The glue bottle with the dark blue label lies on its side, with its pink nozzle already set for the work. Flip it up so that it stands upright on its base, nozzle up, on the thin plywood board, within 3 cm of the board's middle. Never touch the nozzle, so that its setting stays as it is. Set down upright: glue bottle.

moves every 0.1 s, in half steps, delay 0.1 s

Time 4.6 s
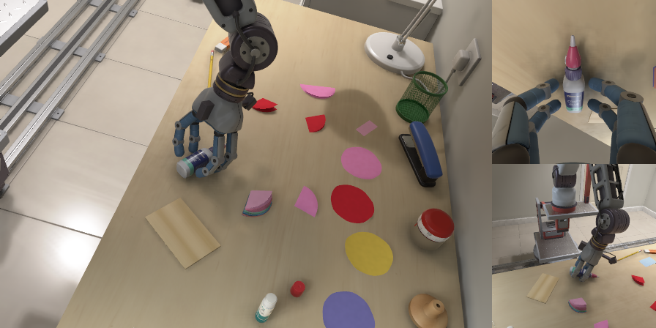C549 R504663389475594477569500428040t518472647i518528647m482528647r482472647e455538421

Rt500505500i500495500m500495500r500505500
Rt500505500i500495500m500495500r500505500
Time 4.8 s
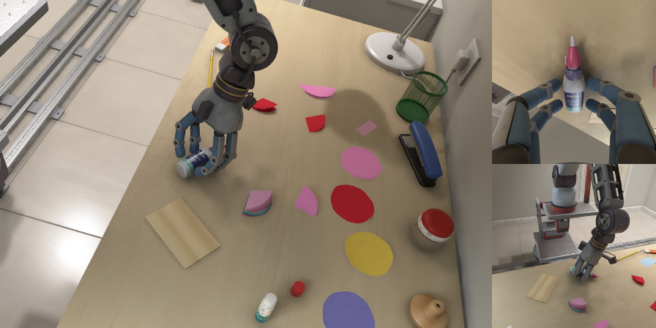C549 R504663389475594477569500428035t518475647i518526647m482526647r482474647e455538421

Rt500505500i500495500m500495500r500505500
Rt500505500i500495500m500495500r500505500
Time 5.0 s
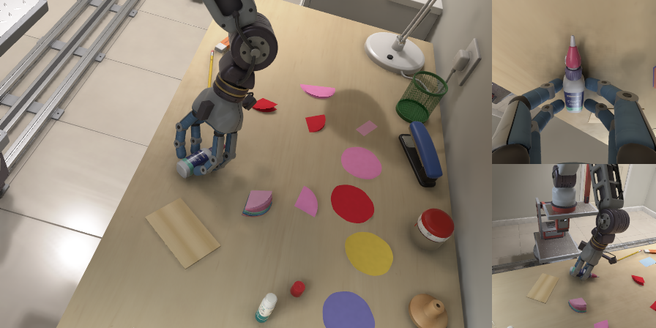C549 R504663389475594477569500428029t518478647i518523647m482523647r482477647e455538421

Rt500499500i500499500m500495500r500505500
Rt500503499i500495499m500496499r500504499
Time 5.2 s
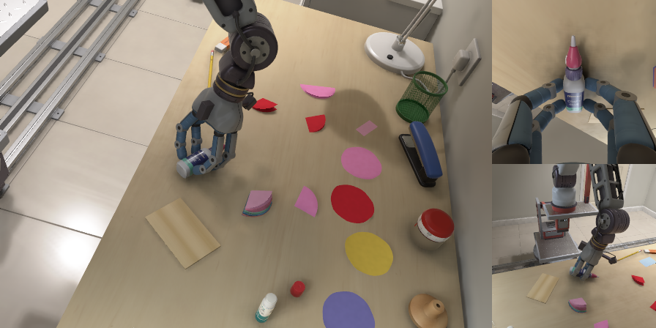C549 R504663389475594477569500428027t518479647i518522647m482521647r482479647e455538421

Rt500507498i500490497m500491497r500508497
Rt500511497i500485495m500487495r500513495
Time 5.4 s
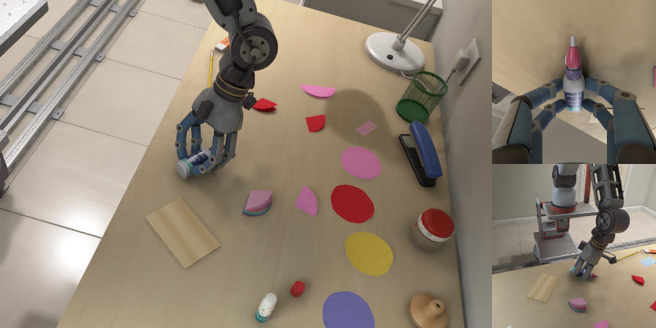C549 R504663389475594477569500428026t518479647i518521647m482520647r482480647e455538421

R500490500m500486495r500514495
R499474498t500510496m500487495r500513495
R499456488511502505500
